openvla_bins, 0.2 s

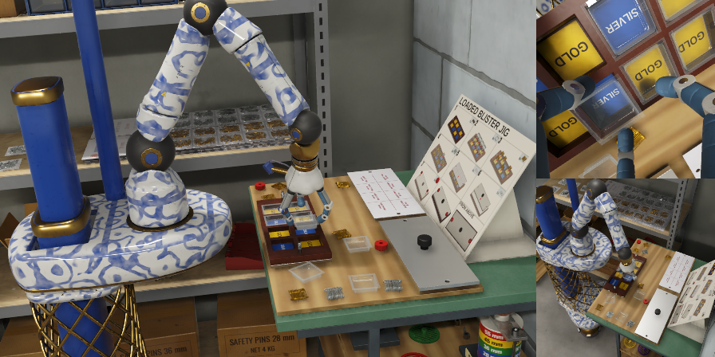R 86 84 1580, 2 78 62, 80 -39 46, 66, tips 0 -41 147, 34 20 146, -36 21 147. Base. Camera 766, -6 -92 -39

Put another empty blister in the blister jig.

128 130 129 128 128 128 113 128 128 128 128 128 128 128 128 128 128 128 128
